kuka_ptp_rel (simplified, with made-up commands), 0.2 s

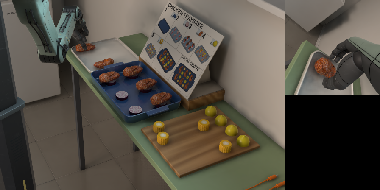R joints -35 25 74 -4 -58 -25, 648 376 895, 27 -20 -94, 58 81 -1, 64, tips 19 15 149, 31 97 150, 8 98 150, -13 49 80. Torso joints 745. Base. Camera -662 -1079 1900, 64 52 -56, 64 -77 2

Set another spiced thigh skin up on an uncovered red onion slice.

PTP_REL {A1 0.06, A2 -0.57, A3 -0.07, A4 0.02, A5 0.66, A6 -0.01}
GRIP(65.0)
